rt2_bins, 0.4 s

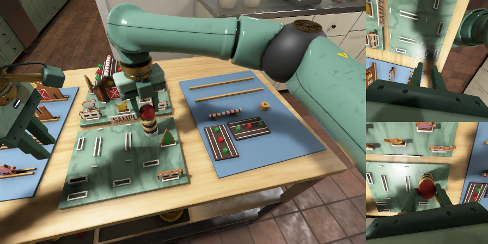R 528 17 119, 1 0 -100, 26 -96 0, 43. L 402 211 180, 0 0 -100, -100 0 0, 23. Base. Head -12 49. Camera 175 -15 454, 65 -13 -75, -20 -98 0

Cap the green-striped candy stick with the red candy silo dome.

0 128 128 123 126 129 128 164 128 128 128 128 128 128 202 128 128 128 128 128
